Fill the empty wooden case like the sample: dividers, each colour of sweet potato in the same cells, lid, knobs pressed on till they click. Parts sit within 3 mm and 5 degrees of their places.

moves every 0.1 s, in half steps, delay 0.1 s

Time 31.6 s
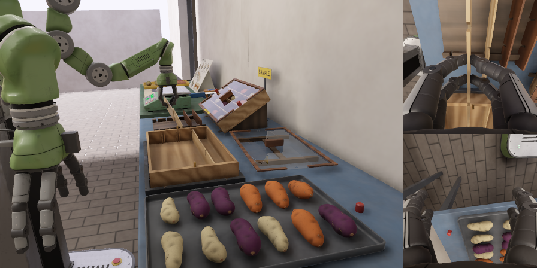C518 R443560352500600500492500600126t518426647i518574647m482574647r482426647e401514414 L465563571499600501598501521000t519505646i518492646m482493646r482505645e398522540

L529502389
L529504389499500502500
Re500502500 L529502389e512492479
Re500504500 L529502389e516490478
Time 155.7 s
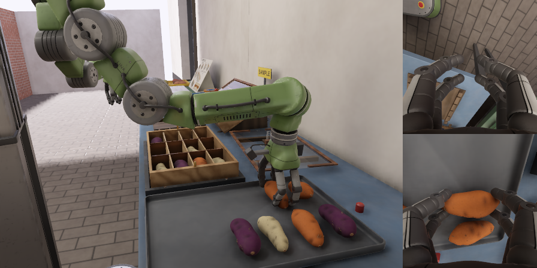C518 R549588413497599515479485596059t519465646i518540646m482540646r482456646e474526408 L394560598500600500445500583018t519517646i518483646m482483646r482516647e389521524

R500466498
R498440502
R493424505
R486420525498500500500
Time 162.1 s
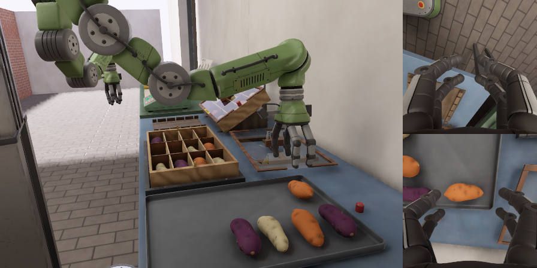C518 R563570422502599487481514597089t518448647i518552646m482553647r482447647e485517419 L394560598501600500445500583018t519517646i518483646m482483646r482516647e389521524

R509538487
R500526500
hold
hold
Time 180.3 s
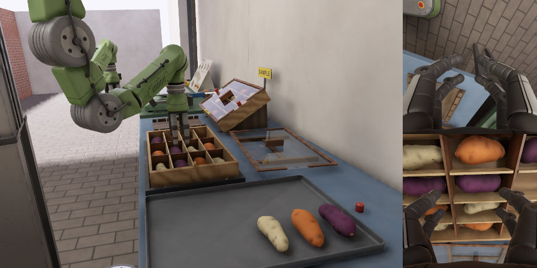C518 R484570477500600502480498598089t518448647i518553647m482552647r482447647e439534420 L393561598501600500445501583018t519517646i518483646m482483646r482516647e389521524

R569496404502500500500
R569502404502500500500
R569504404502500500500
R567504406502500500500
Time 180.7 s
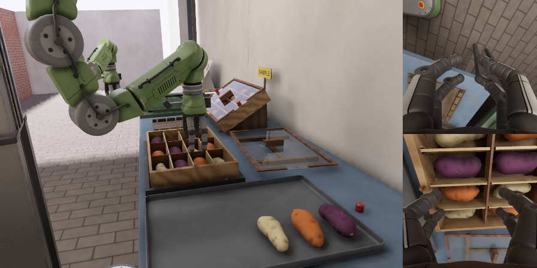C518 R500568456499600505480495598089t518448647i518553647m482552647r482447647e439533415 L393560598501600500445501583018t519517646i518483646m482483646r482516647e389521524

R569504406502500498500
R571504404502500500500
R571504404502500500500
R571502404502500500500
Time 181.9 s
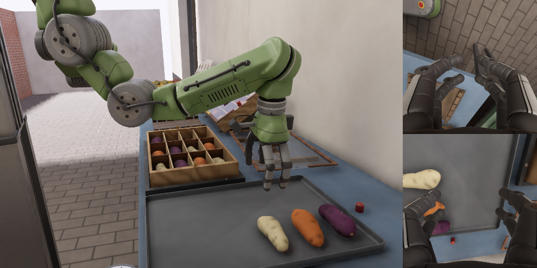C518 R541569400497599513480487597090t518448647i518553647m482552647r482447647e467526406 L394560598501600500445501583018t519517646i518483646m482483646r482516647e389521524

R567512408502500500500
R560522417
R550532430502502498500
R532540459
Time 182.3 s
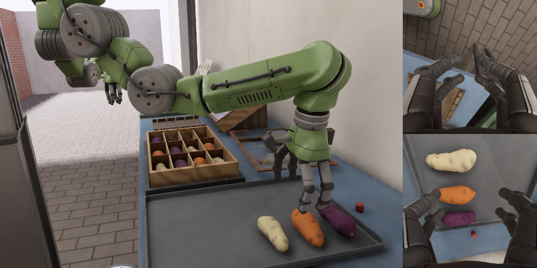C518 R553572382496599515479484597090t518447647i518553647m482552647r482447647e481518396 L394560597501600500445500583018t519517646i518483646m482483646r482516647e389521524

R514540483
R502528500
hold
hold
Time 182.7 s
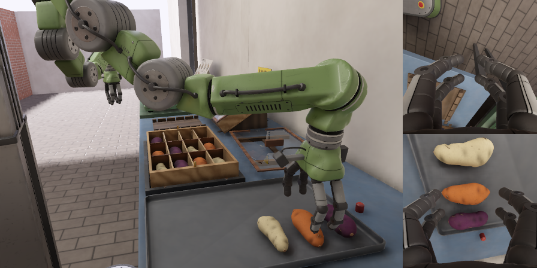C518 R556578379497599516480484597090t518447647i518553647m482552647r482447647e486515393 L394560597500600500445500583018t519517646i518483646m482483646r482516647e389521524

R498502500
R498504498
R498514498
R498528498
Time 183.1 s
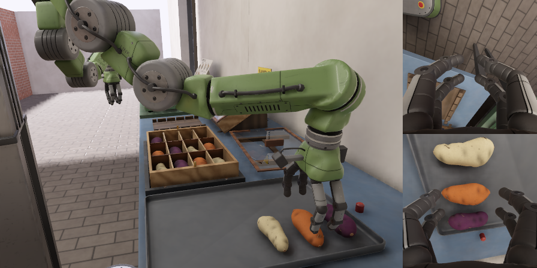C518 R556578378497599516480484597090t518447647i518553647m482552647r482447647e485515393 L394560597500600500445500583018t519517646i518483646m482483646r482516647e389521524

R498542500
R498546500t500504500i500498500m500498500r500502500
R500540500t500510500i500492500m500492500r500508500
R498530500t500513500i500488500m500489500r500511500
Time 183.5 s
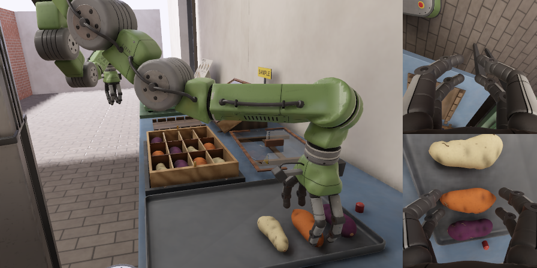C518 R556586378497599516480484597087t518450647i518552647m482552647r482448647e486515393 L394560597500600500445500583018t519517646i518483646m482483646r482516647e389521524

Rt500509500i500488500m500489500r500511500
Ri500495500m500496500r500499500
R498502500t500503500i500501500m500501500r500498500
hold
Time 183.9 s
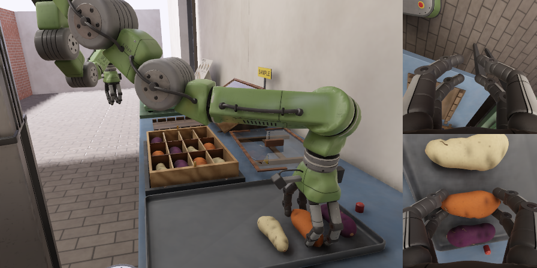C518 R556589378497599516480484597068t518459647i518543647m482544647r482454647e486515393 L394560597500600500445500583018t519517646i518483646m482483646r482516647e389521524

Rt500502500i500496500m500496500r500504500
Rt500506499i500488499m500488499r500511499
Rt500510498i500481498m500482498r500518498
Rt500510498i500482497m500482497r500519498
hold
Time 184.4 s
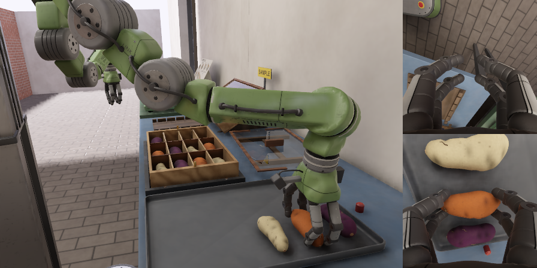C518 R556589378497599516480484597061t519464646i518541647m482541647r482454647e486515393 L394560597500600500445500583018t519517646i518483646m482483646r482516647e389521524

Ri500484498
R500498498m500485498
R500484498
R500462500
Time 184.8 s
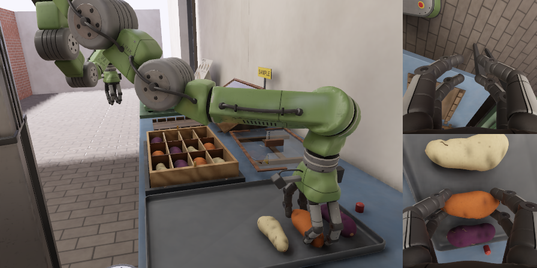C518 R556588378497599515480484597058t519465646i518539646m482540646r482454647e486515393 L394560597500600500445500583018t519517646i518483646m482483646r482516647e389521524

R496436502
R493416509
R481418534498500500500
R468432561
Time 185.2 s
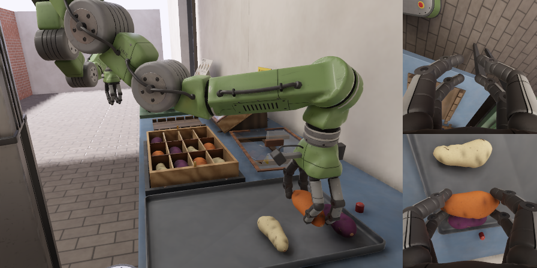C518 R556574379498599515480485597058t519465646i518539646m482539646r482454647e484516394 L394560597500600500445500583018t519517646i518483646m482483646r482516647e389521524

R456458586498500502500
R451476600498500502500
R446492606498500502500
R446498608498500500500
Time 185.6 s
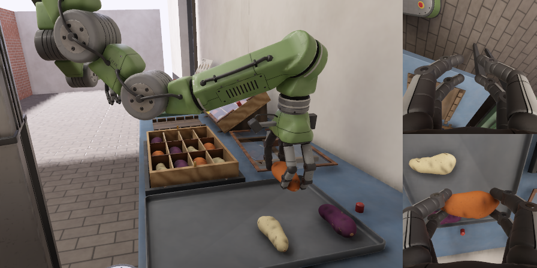C518 R547566397498599513480487597058t519465646i518539646m482539646r482454647e476521402 L394560597500600500445500583018t519517646i518483646m482483646r482516647e389521524

R446502606498498500500
R446502608498498502500
R446502606498500502500
R446504606498500500500
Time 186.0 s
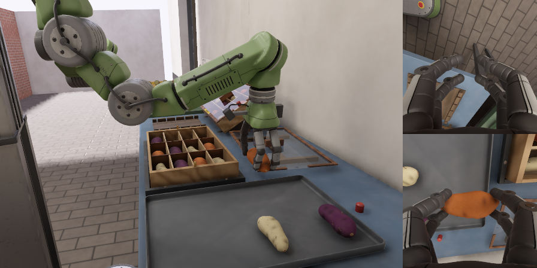C518 R536566419498599510480490597058t519465646i518539646m482539646r482454647e465527411 L394560597500600500445500583018t519517646i518483646m482483646r482516647e389521524

R446504606498500500500
R446502606
R448500606498500500500
R448502606
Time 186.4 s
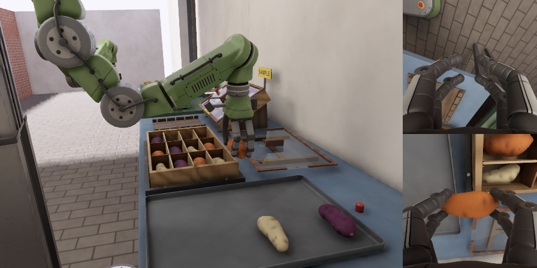C518 R524566444499600507480493598058t519465646i518539646m482539646r482454647e455530418 L394560598500600500445500583018t519517646i518483646m482483646r482516647e389521524

R448502604498500500500
R446502604
R446502606498500500500
R448502606
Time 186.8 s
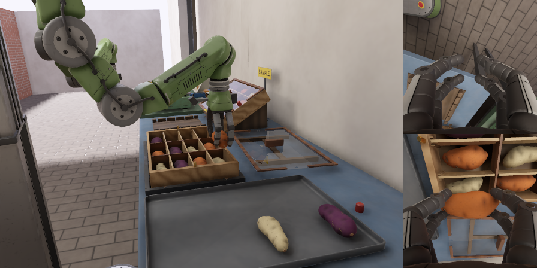C518 R515566463499600505480495598058t519465646i518539646m482539646r482454647e453530422 L394560598500600500445500583018t519517646i518483646m482483646r482516647e389521524

R448502604498500500500
R448500604
R446500604498498500500
R448500604
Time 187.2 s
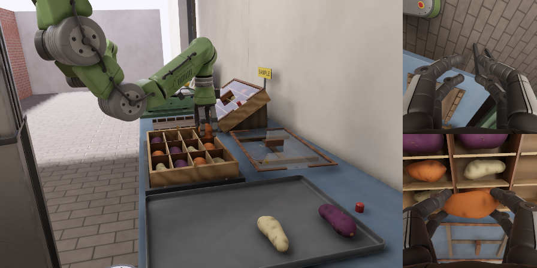C518 R504566484500600503480497598058t519465646i518539646m482539646r482454647e452530430 L394560598500600500445500583018t519517646i518483646m482483646r482516647e389521524

R448500604498500500500
R449502602
R451506600500500500500
R456510590500500500500
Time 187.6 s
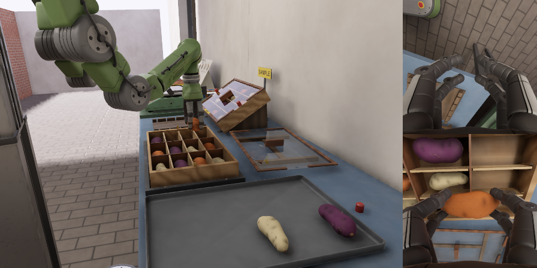C518 R492566508500600500480500598058t519465646i518539646m482539646r482454647e453525445 L394561598500600500445500583018t519517646i518483646m482483646r482516647e389521524

R468516565500500500500
R481520536
R493514513
R498506502
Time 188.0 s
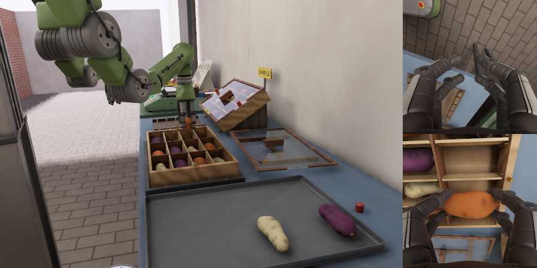C518 R487570518500600499480501598058t519465646i518539646m482539646r482454647e453523451 L393561598500600500445501583018t519517646i518483646m482483646r482516647e389521524

hold
hold
hold
hold
R502500496
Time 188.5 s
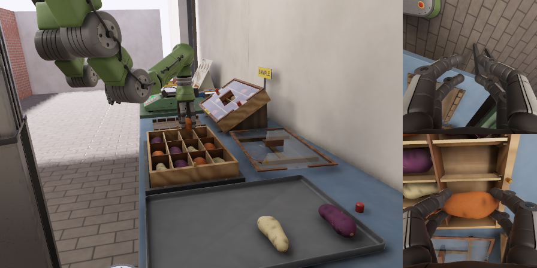C518 R487570518500600500480500598058t519465646i518539646m482539646r482454647e453523451 L393561598500600500445501583018t519517646i518483646m482483646r482516647e389521524

hold
hold
hold
R498522498
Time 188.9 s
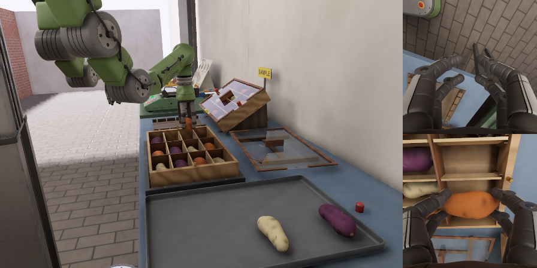C518 R488570518500600500480500598058t519465646i518539646m482539646r482454647e453523451 L394561598500600500445501583018t519517646i518483646m482483646r482516647e389521524

R498544498
R498558498
R498558498
R498548498
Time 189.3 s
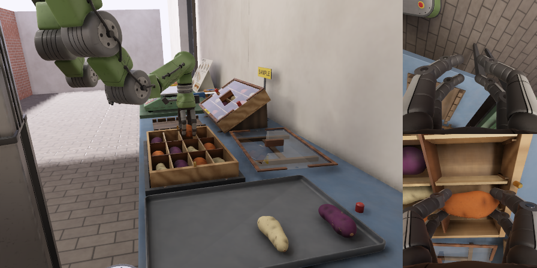C518 R487578518500600500480500598058t519465646i518539646m482539646r482454647e452524450 L393561598500600500445500583018t519517646i518483646m482483646r482516647e389521524

R498534498i500486498
R500516498t499503500i500490499m500491499r500515499
Rt499496500i500499500m500499500r500507500
R500502496t499492500i500504500m500504500r500502500
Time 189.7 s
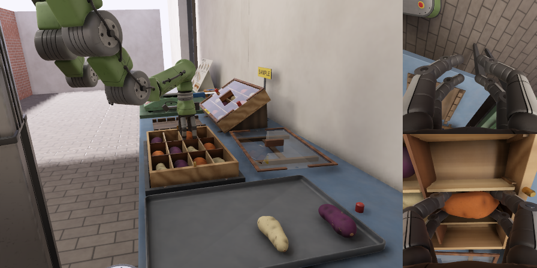C518 R487584518501600500480500598059t519465646i518539646m482539646r482454647e452524450 L393561598501600500445501583018t519517646i518483646m482483646r482516647e389521524

R500498496t499491500i500505500m500505500
R500492496t499492500i500504500
R500488496r500502500
R498492498t500500501i500501500r500501500
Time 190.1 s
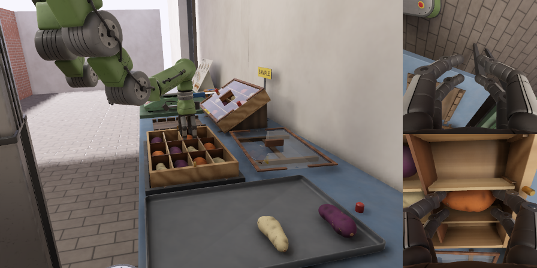C518 R488583518500600500480500598073t518455646i518544646m482544646r482456647e452524449 L394561598500600500445500583018t519517646i518483646m482483646r482516647e389521524

hold
Rm500499500
Rt500501500
hold
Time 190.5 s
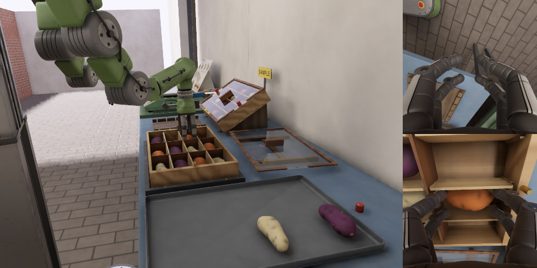C518 R487582518500600500480500598073t518456647i518544646m482544646r482456647e452524449 L393561598500600500445501583018t519517646i518483646m482483646r482516647e389521524

hold
hold
R500484498
R500464496t500503499i500497500m500497500r500503500
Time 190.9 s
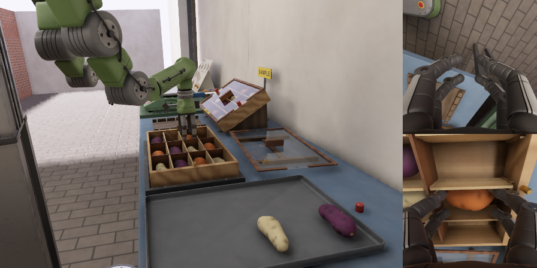C518 R487582518500600500480500598072t518456647i518544646m482544646r482456647e452524449 L393561598500600500445501583018t519517646i518483646m482483646r482516647e389521524

R506448482500496500500t500508499i500491500m500491500r500508500
R511446465500488500500t500511500i500488500m500488500r500512500
R522454434500478498500t500503500i500496500m500496500r500504500
R531470406500472496500t500506500i500491499m500491499r500510499
